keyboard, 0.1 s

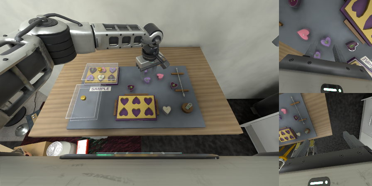R 406 153 249, 0 100 0, 100 0 0, 110. L 43 420 369, 0 100 0, -88 0 -47, 51. Base. Head 0 58. Camera 479, 0 85 53, 100 0 0

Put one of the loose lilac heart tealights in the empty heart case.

-
